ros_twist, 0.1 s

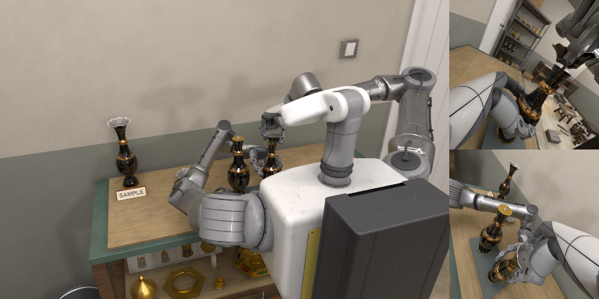R 529 -66 1038, -1 -1 -100, 81 58 -2, 29, tips 14 20 133, 17 81 135, 7 48 68, -11 47 60. L 537 -68 903, -91 -17 -38, -18 98 0, 62, tips 12 -9 134, 26 -84 135, 8 -88 135, -12 -46 60. Base. Camera -466 381 1593, 85 -23 -48, -27 -96 -3

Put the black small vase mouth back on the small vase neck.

right_twist: {linear: {x: 0.000, y: 0.000, z: 0.000}, angular: {x: 0.04, y: -0.01, z: -2.03}}
right_gripper: {position: 0.013}
right_thumb: {thumb_x: 0.000, thumb_y: 0.000, thumb_z: 0.000}
right_index: {index_x: 0.000, index_y: 0.000, index_z: 0.000}
right_middle: {middle_x: 0.000, middle_y: 0.000, middle_z: 0.000}
right_ring: {ring_x: 0.000, ring_y: 0.000, ring_z: 0.000}
left_twist: {linear: {x: 0.000, y: 0.000, z: 0.000}, angular: {x: 0.00, y: 0.00, z: 0.00}}
left_gripper: {position: 0.047}
left_thumb: {thumb_x: 0.000, thumb_y: 0.000, thumb_z: 0.000}
left_index: {index_x: 0.000, index_y: 0.000, index_z: 0.000}
left_middle: {middle_x: 0.000, middle_y: 0.000, middle_z: 0.000}
left_ring: {ring_x: 0.000, ring_y: 0.000, ring_z: 0.000}
cmd_vel: {linear: {x: 0.000, y: 0.000}, angular: {z: 0.00}}
